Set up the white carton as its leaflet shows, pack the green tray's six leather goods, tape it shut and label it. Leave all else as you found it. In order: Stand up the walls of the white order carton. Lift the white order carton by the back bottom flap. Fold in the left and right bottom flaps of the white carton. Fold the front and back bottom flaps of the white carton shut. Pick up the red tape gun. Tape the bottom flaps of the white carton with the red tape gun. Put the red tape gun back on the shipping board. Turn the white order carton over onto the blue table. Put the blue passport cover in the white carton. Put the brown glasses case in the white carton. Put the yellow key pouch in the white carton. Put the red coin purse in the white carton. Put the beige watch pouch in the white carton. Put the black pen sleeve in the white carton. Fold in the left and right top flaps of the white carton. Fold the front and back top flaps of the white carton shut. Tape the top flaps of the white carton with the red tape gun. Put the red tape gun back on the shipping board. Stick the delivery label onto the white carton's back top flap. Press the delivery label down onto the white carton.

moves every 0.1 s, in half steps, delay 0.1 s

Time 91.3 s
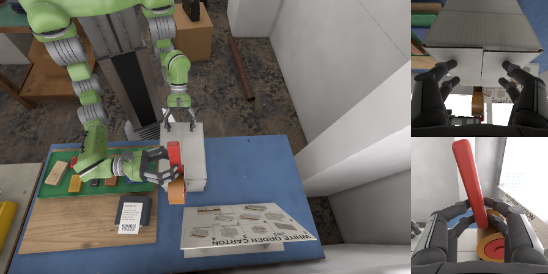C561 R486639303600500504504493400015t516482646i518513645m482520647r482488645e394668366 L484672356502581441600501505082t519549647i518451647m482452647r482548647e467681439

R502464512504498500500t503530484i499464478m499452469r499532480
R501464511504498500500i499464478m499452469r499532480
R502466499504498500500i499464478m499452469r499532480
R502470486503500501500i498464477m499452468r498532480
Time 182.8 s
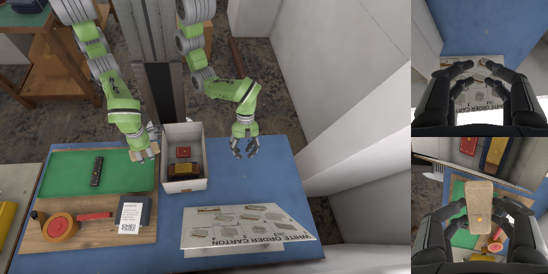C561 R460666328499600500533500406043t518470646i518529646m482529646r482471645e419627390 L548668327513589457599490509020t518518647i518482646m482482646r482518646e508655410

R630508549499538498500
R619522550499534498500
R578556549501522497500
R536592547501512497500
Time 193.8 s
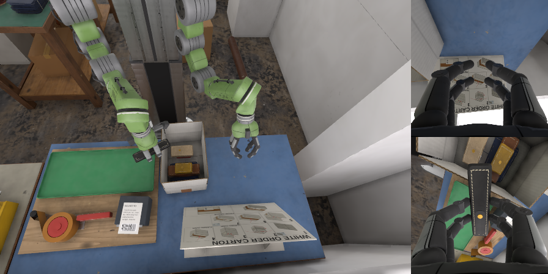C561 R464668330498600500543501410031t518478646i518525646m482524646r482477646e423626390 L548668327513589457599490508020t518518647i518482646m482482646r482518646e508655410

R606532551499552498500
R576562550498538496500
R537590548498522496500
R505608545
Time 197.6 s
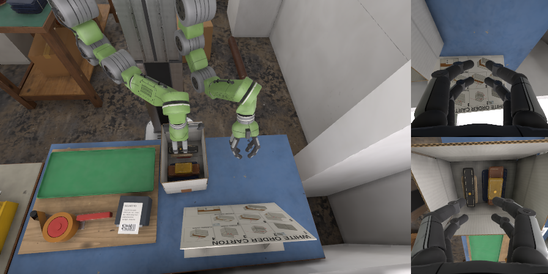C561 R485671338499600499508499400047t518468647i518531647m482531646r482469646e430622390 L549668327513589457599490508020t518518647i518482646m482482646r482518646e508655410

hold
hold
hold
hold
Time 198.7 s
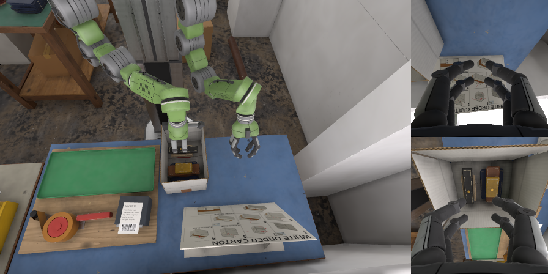C561 R485668338499600499508499400047t518468647i518531647m482531646r482469646e431621390 L548668327513589457599490508020t518518647i518482646m482482646r482518646e508655410

R437496479502500490500t500489500i500511500m500511500r500489500e460526501 Le502498499
R405494471502500486500t500485500i500516500m500516500r500484500
R387494465502500483500t500483500i500517500m500517500r500482500
R379492459501500481500t500483500i500518500m500518500r500482500
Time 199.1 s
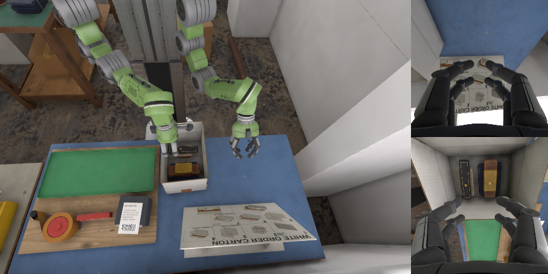C561 R474668333506600500508500400068t518458647i518541647m482541647r482459647e423625391 L549669327513589457599490508020t518518647i518482646m482482646r482518646e508655410

R379494459501500481500t500484500i500518500m500518500r500482500
R380494461501500481500t500482500i500518500m500518500r500482500
R385494461501500484500t500486500i500516500m500516500r500484500
R399496467500500487500
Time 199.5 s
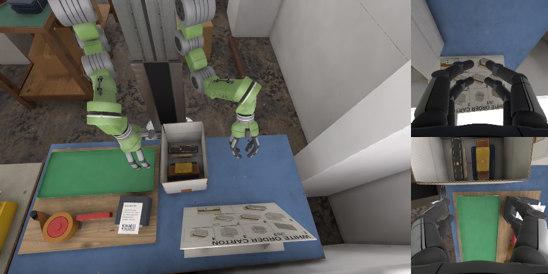C561 R446666323522597502508500400120t518432647i518568647m482568647r482432647e407628392 L548668327513589457599490508020t518518647i518482646m482482646r482518646e508655410

R422496476501500488500t500496500
R455498487
hold
hold
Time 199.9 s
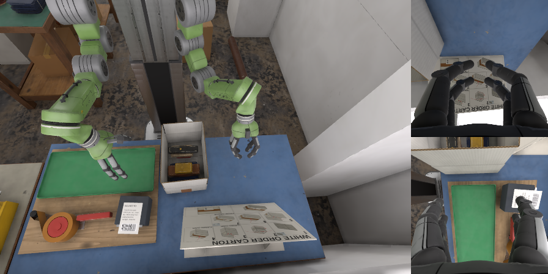C561 R433666319529596502508500400126t518426647i518575647m482575647r482425647e403628390 L548668327513589457599490508020t518518647i518482646m482482646r482518646e508655410

hold
hold
hold
R501498502
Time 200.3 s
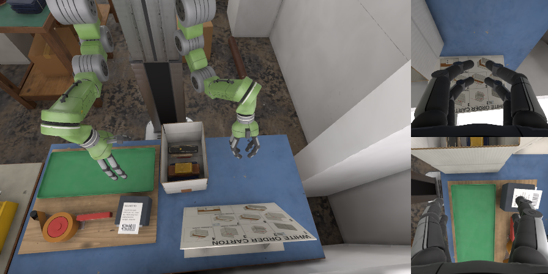C561 R433666319528596502508500400126t518426647i518574647m482575647r482426647e403628390 L548668327513589457599490508020t518518647i518482646m482482646r482518646e508655410

hold
hold
hold
B500503500
B499512500
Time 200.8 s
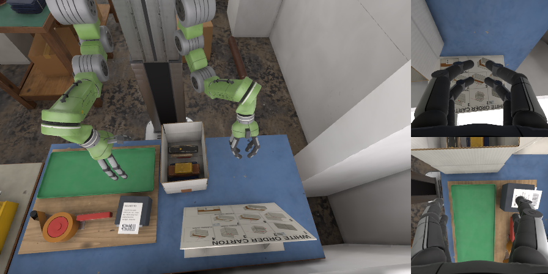C561 R433666319528596502508500400126t518426647i518574647m482575647r482426647e404627390 L548668327513589457599490508020t518518647i518482646m482482646r482518646e508655410

B497525500
B495537499
B495546499
R512496505 B494552500
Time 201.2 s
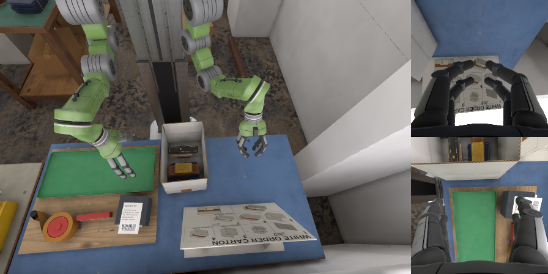C561 R446666321529596502508500400126t518426647i518574647m482575647r482426647e417627393 L561668330513589457599489508020t518518647i518482646m482482646r482518646e522655412

B494554500
B494553500
B495548500
B495539500
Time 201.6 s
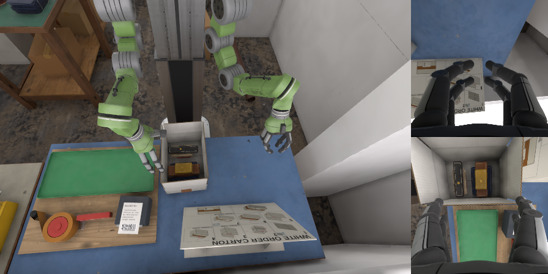C561 R468665325528596502508500400126t518426647i518574647m482575647r482426647e434627397 L583669334513589457599490508020t518518647i518482646m482482646r482518646e539655416

B497527499
B498515500
hold
R491500500
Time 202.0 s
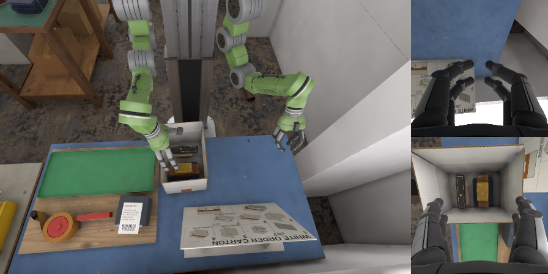C561 R478665327528596502508500400126t518426647i518574647m482575647r482426647e447627399 L593668336513589457599490508020t518518647i518482646m482482646r482518646e552655418

hold
hold
hold
hold
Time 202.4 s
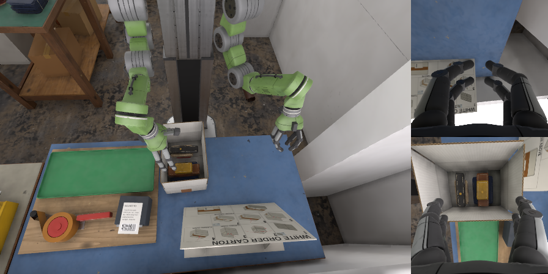C561 R476666327529596502508500400126t518426647i518574647m482575647r482426647e447627399 L591668336513589457599490508020t518518647i518482646m482482646r482518646e551655418

hold
hold
hold
hold
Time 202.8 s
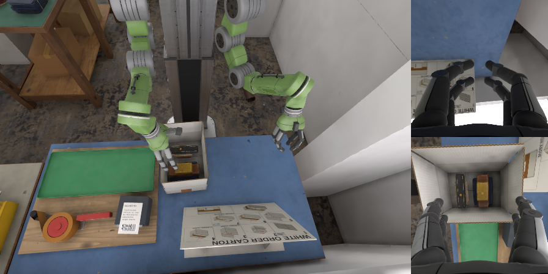C561 R477665327528596502508500400126t518426647i518574647m482575647r482426647e447627399 L592668336513589457599490508020t518518647i518482646m482482646r482518646e552655418

L453498500501500502500
R499500503 L408498501500500504500
R499502503 L386498503501500506500
Re500510496 L386496501502500508500
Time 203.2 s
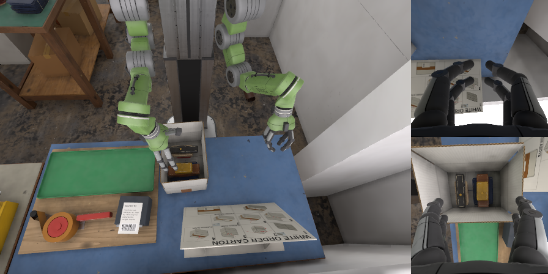C561 R477666327528596502508500400126t518426647i518574647m482575647r482426647e447628399 L577668336511590457599492509020t518518647i518482646m482482646r482518646e547655422

R498502501 L385496500504500507500
R498502501e501512493 L386498499503500505500
R498502501e499510494 L389500500502500508500
R498502501e500510496 L389498500502500508500
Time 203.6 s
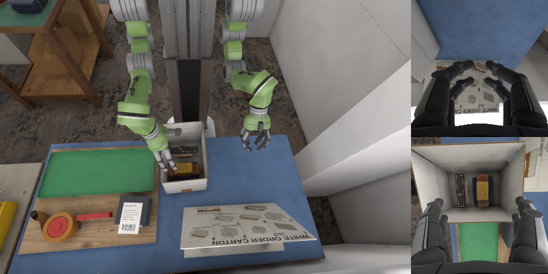C561 R477666327528596502508500400126t518426647i518574647m482575647r482426647e447630398 L553668335507591459600496509020t518518647i518482646m482482646r482518646e542654424

Re500508496 L387496500502502508500
R499502503 L387498500502502508500
R499502503 L387500500502500508500
R499502503 L389498500502500508500
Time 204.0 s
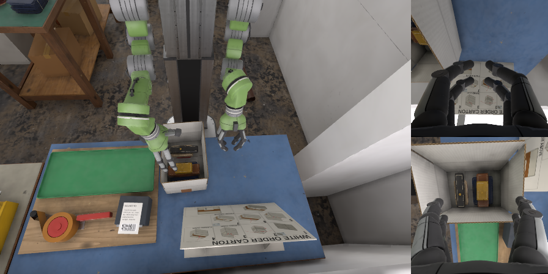C561 R477667327528596502508500400126t518426647i518574647m482575647r482426647e447631398 L532668335504592460600500509020t518518647i518482646m482482646r482518646e539652424

R500502500501498497500 L389498500502502508500
R500502500 L388496498502500508500
R498502501500500500500 L387498500502500508500e467492472
R499506503e500502500 L396502500e467498472
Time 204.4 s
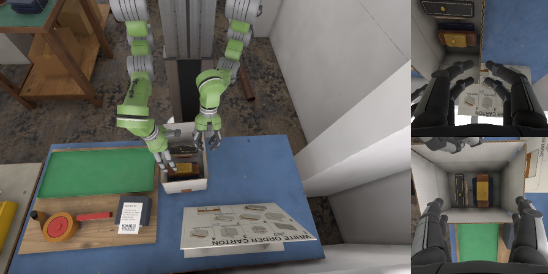C561 R476668327529596503509500400126t518426647i518574647m482575647r482426647e447632398 L505667334499592462599505509020t518518647i518482646m482482646r482518646e532649418

R499532503 L435530500500502504500
R499558503 L478556500
R497566504 L505564502
R492552502 L518554504
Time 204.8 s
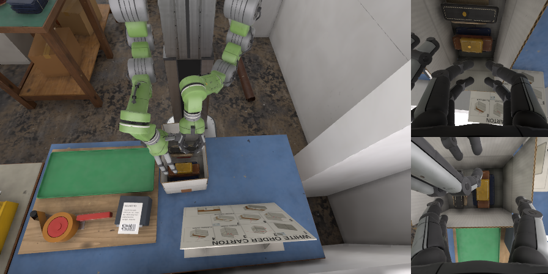C561 R476678327529596503509500400126t518426647i518574647m482575647r482426647e447637399 L497677334497593462599506509020t518518647i518482646m482482646r482518646e531653419

R473530501 L535530506
R456510498 L548510506
R450500499 L553500506
R454498499t500500499m500499499 L548500506
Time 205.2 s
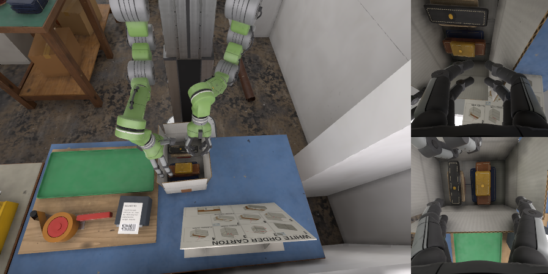C561 R468682326529596503509500400126t518426647i518574647m482574647r482426647e444639400 L505681334497592462599507508018t518516646i518482646m482482646r482518646e535655423

R470496498 L531500504t500503500
R487494498r500500499 L513496502
R504476495m500501499 L497480506t500505501
R514454493e506480481 L486460512
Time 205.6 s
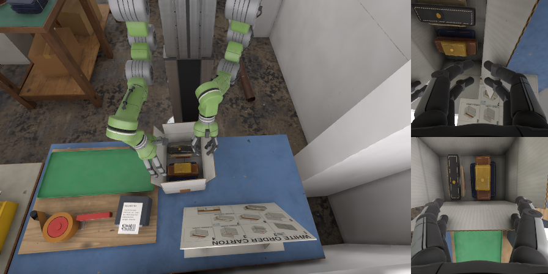C561 R466680325529596502508500400126t518426646i518574647m482572646r482427647e444638399 L509679335497592462599507509018t518516646i518482646m482482646r482518646e536655424

R521440484m500502499 L479444520t500505501
R523438479m500502500 L477440526t501504501
R516458487 L483460520
R507482496m500500501 Lt500499500
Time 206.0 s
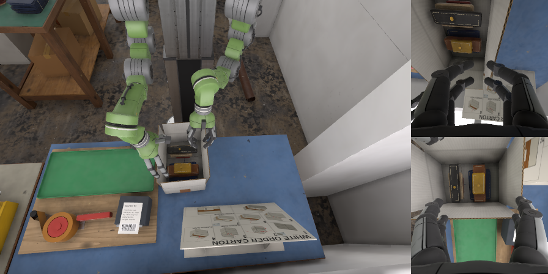C561 R469669322529596502509500400126t518426646i518574647m482575646r482426646e445632394 L505669339497592462599507508023t519521647i518482646m482482646r482518646e534650423

Lt500498499
L500498500
Lt500499500
hold
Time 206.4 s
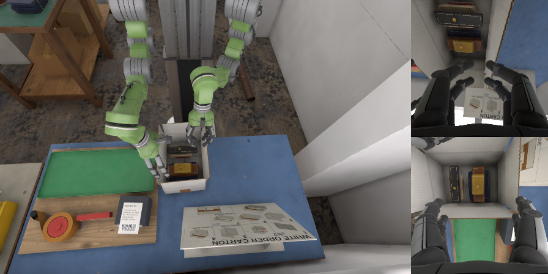C561 R469669322529596503509500400126t518426646i518574647m482574647r482426646e445631394 L504668339497592462599507508021t519519647i518482646m482482646r482518646e534650423

L502498504
R502498504
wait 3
R509496475496500505500 L486498525504500507500e504502512
R517494446491500509500e508500476 L471498549507502517500e510504524
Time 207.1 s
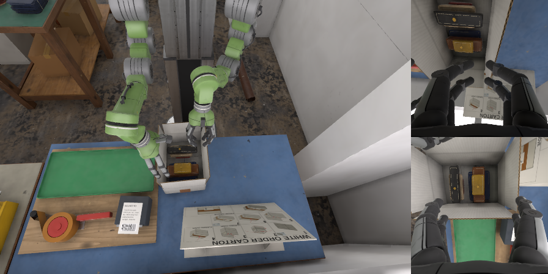C561 R470669321529596502509500400126t518426646i518574647m482574647r482426646e446632392 L504668339496593462599507508021t519519647i518482646m482482646r482518646e535650424

R526492421489502513500 L459498569510504524500
R531490405486502516500 L451496582513504529500
R535488396483502520500 L446496591515506533500
R535490396482502518500 L445498592513506534500
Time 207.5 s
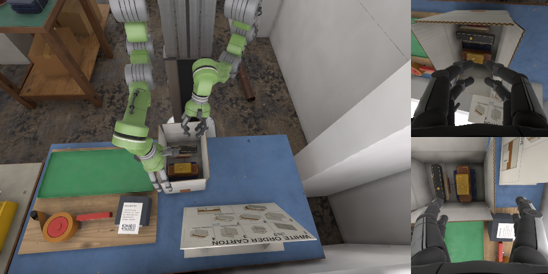C561 R475668303519598494508493401126t518426646i518574647m482574647r482426646e452628378 L494668355479593469597524507021t519519647i518482646m482482646r482518646e539650434

R535488394482502518500 L443498593514506536500
R531492400482502518500 L445504588515506533500
R524516422483502516500 L451526562513504525500
R518542448486502512500 L457550534508504516500
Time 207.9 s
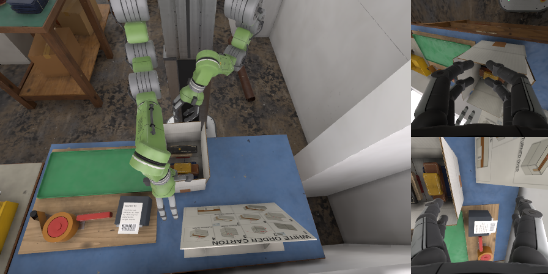C561 R481667283507599486508485401126t518426646i518574647m482574647r482426646e458622366 L484668371459588478590543507021t519519647i518482646m482482646r482518646e544650442

R509554479 L467554511505502509500
R503546501494500501500 L478546498
R498530517 L489526488
R497510524 L498510483
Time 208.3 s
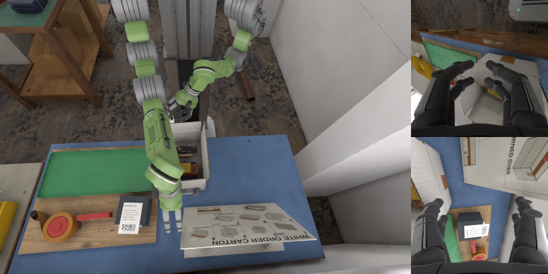C561 R483677277502598480509480402126t518426646i518574647m482574647r482426646e461626364 L476679374452586482586550508021t519519647i518482646m482482646r482518646e546655444

R498500530 L503500476
R497502533e497532520 L504502473e492498489
R497506533r500499500e497532520 L504504469
R497510533503500501500e497524520 L503506467500502500500
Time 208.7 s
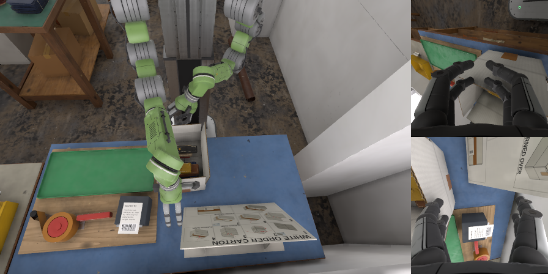C561 R483678282502598479509479403126t518426646i518574647m482574647r482427647e460630368 L477680369452586482586550508021t519519647i518482646m482482646r482518646e544654442

R497516533507500501500t500499500 L502510465503502501500
R497524533512500501500r500496499 L503514467503502501500
R497528529514500502500 L502516470504502500500
R498534526516500501500t500497499r500494498 L502518470504504500500
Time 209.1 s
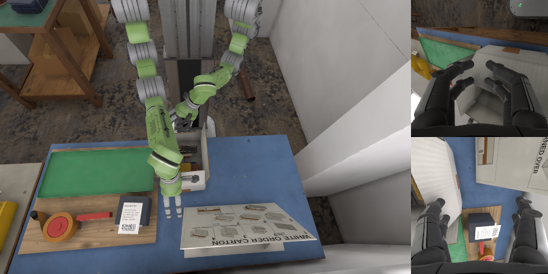C561 R482680288502598483509483402126t518428647i518574647m482574647r482429648e459634372 L478682363451586484586550508021t519519647i518482646m482482646r482518646e541654437

R499536523516500501500t501496499 L501522472504504500500r500501501
R499540523516500501500r500494498 L501526477504504500500
R500538521514502502500r500494498 L501528481504504500500
R500538518512502501500t500498499r500494497 L502530486504502500500
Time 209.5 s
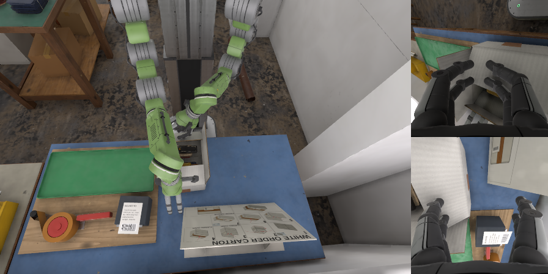C561 R482688294501600495509495401126t519425647i518574647m482574647r482427648e460633370 L478687356451587490586550508021t519519647i518482646m482482646r482517646e538655430

R499536516 L501530488503502501500r500502501
R498534513503500501500t500501500r500495497 L500530491r500503501
R499534512 L499528494
R498532510t500502501 L500526496500500500500
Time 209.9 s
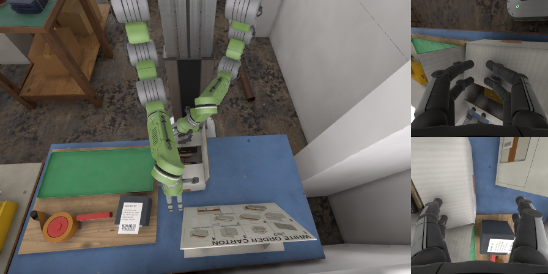C561 R482695296500600500509500400126t519424646i518574647m482574647r482423645e460635370 L478693354451587492586550507021t519519647i518482646m482482646r482517646e537656429

R499532507r500502501 L500522496
R499530503r500504502 L499518498r500504501
R498526501 L498514501r500503501
R500516500t499501500 L501508502t499504502
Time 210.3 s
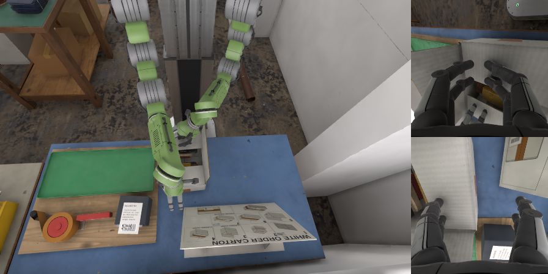C561 R482701297500600501509501400126t519426647i518574647m482574647r482424646e460637371 L479697353451587492586550507017t519515645i518482646m482482646r482519647e537657428

R500488500 L506486503t499505503r500499500
R498456501 L514460504t499507503
R498426501t500501500 L524434508r500499500e502492499
R498408505 L530414509t500501500r500501500e500488491
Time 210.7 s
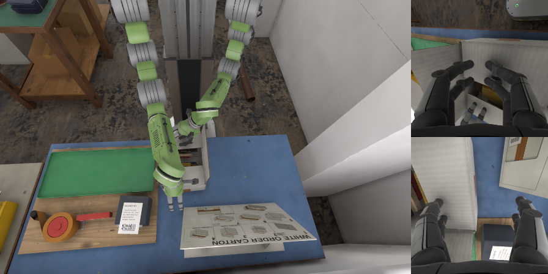C561 R482698297500600501509501400126t518426646i518574647m482574647r482425646e460636371 L480693353451587492586550508021t518519647i518482646m482482646r482517646e537656428

R499412523 L532408510t500498499
R496426545t500499500e493494531 L536410508e501482493
R491460573 L551426507499498498500
R489486591 L567446503495498496500
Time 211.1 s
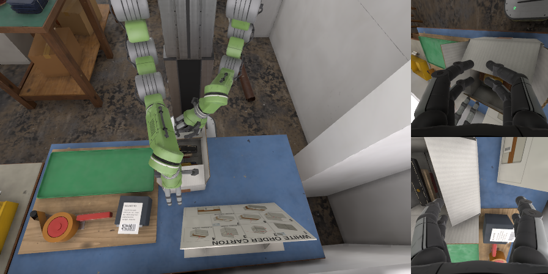C561 R481680303500600499509499400126t518426647i518574647m482574647r482426646e458632378 L488673354450586491586550507021t518518647i518482646m482482646r482518647e538652427

R489500600502500499500 L582474505490496494500
R489504600 L591496502487494493500
R490514593 L598508501489492492500
R491528582 L597514499489494492500e504502529
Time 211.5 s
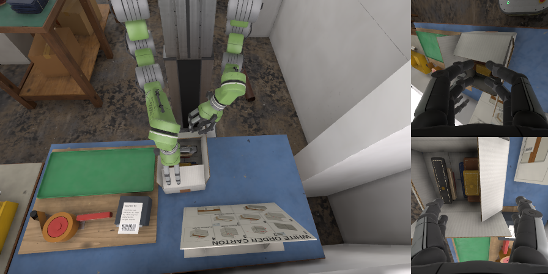C561 R478679323500600499509499400126t518426647i518574647m482574647r482426646e453638397 L506669354454587483588547507021t518518647i518482646m482482646r482518647e540651433

R495548550 L580528498489494492500e502506530
R497564520 L562542497492494493500
R499568503 L533550498
R500560500 L509546500
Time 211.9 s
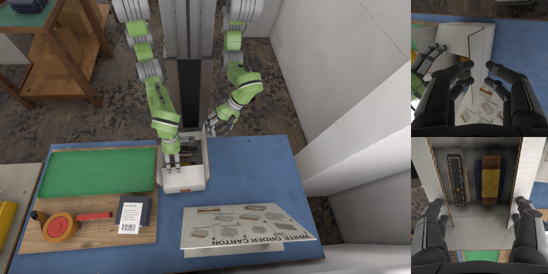C561 R478690332500600500509500400126t518425647i518575647m482575647r482426646e452644403 L522676354459588476589544508021t518518647i518482646m482482646r482518647e540654438

R499550503t501501500i500499499m500499500 L498528501499500498500
R498536505
R498520505
R497512504 L499500503
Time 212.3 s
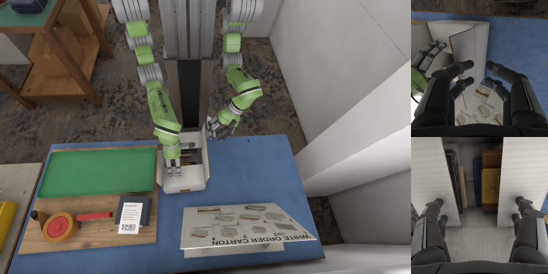C561 R478698332500600500509500400126t519427647i518574646m482574646r482426647e451648404 L522681354459588476590544508021t518518647i518482646m482482646r482518647e540655440

hold
hold
Rt500499500i500500501
hold
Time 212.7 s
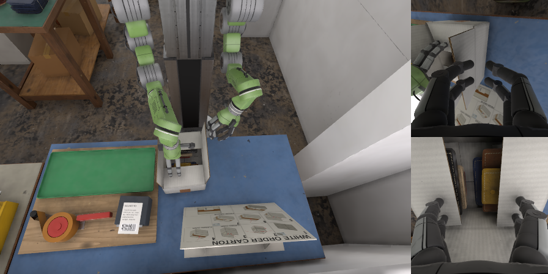C561 R478699332500600500509500400126t519426647i518574646m482574646r482426647e451648403 L522681354459588476590544508021t518518647i518482646m482482646r482518647e540655440

L479500500
L444504498
Rt499499500 L430506496
L440510498499498498500
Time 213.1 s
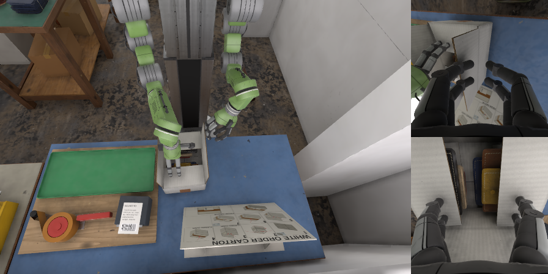C561 R478699332500600500509500400126t519426647i518574647m482574646r482426647e451648403 L515681353459588476590544508020t518518647i518482646m482482646r482518647e541656439

L453514497497498495500
L459518499497498490500i500499501
L462520500497498486500
L463524499496498484500i500496502
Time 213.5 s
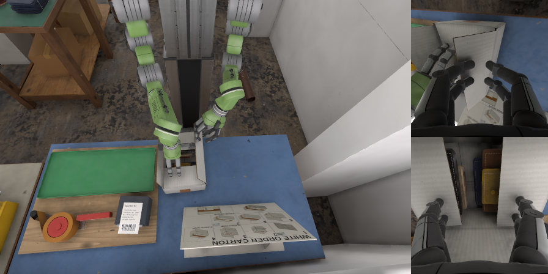C561 R478699332500600500509500400126t518426647i518574647m482574646r482426647e451648403 L506684352464590474591539509017t518518647i518486645m482482646r482518647e541657438

L468528499495498482500i500493503
Rt500500499i500499500 L473530501495498482500i500492503
L478532500497498486500i500492503
L482534500498498488500i500491504
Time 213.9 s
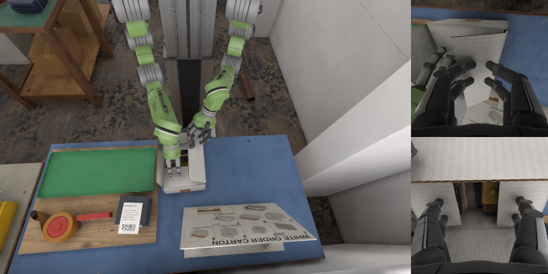C561 R478699332500600500509500400126t518426646i518574647m482574646r482426647e451648403 L501689352475592471595529509017t518518647i518486645m482482646r482518647e541659437

L487532500i500491504
Rt501500500 L491524500498500496500i500491504
L494520501499500498500i500491503
L494522501i500495501
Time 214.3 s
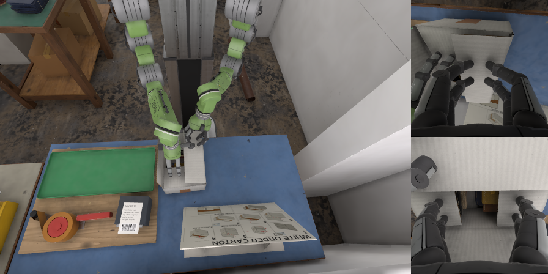C561 R478699332500600500509500400126t519426646i518574646m482574646r482426647e451648403 L499693352479593470597524509024t518518646i518478649m482482646r482518647e541660437

Rm500499501 L494522501i500502499
L496516500t501501501i500505498
Rt500500501 Li500505498
Lt501502502
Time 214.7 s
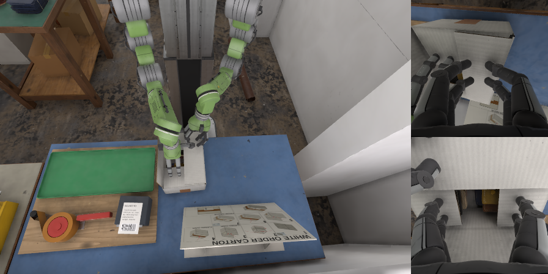C561 R478699332500600499509499400126t519426646i518574646m482574647r482426647e451648404 L499695352480593470597523509022t518517645i518479648m482482646r482518647e541660437

Li500502499
R496482502500500496500t499500500
R496442502496500488500 Lt501503503
R494410501492500484500
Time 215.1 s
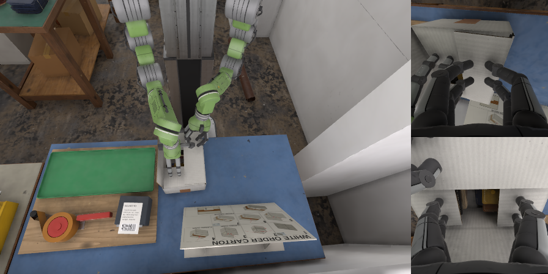C561 R478696332502600499509499400126t518426647i518574647m482574647r482426647e451646404 L499695352480593470597523509019t518516645i518481646m482482646r482518647e541660437

R493398499491500482500e489468506 Lt501504503
R484402495493500483500i500501500m500500499e488466499 Le502508504
R469412489498500483500e485464492 Lt500504502
R448440482503500485500
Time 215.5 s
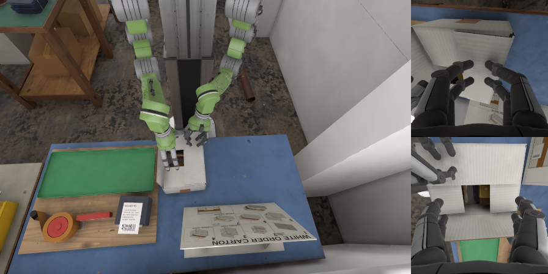C561 R476675331515599493508492401126t518426647i518574647m482573647r482426647e448639405 L499694352480593470597523509020t519517647i518482646m482482646r482518647e540660437

R423476473507500487500m500501500 Lt500504502
R406504468511500490500i500499500 Lt500505502
R402516468511500492500
R423534475510500493500 Lt501505502
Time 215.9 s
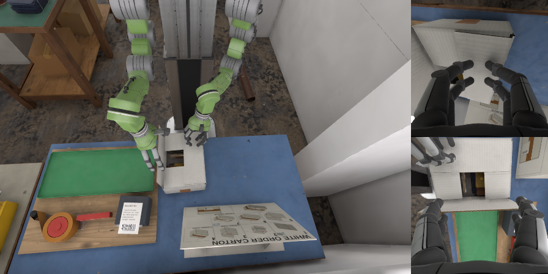C561 R462670327523597497508496400126t518426647i518574647m482574646r482426647e444635400 L499694352480593470597523509020t518517647i518482646m482482646r482518647e541660437

R461560486505500497500
R507562496
R547538503
R562516506499500503500
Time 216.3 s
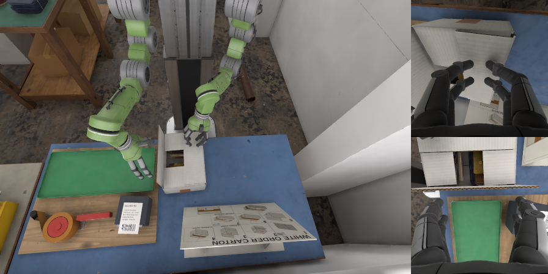C561 R454681323526596503508500400126t518426647i518574647m482574647r482426647e441639397 L498694351480594470597523509021t519518647i518482646m482482646r482518647e541660437

R556508507499500507500
R546510505499500512500t501500500
R542514503498500517500
R540520504499500519500i500499501 Lt500504501
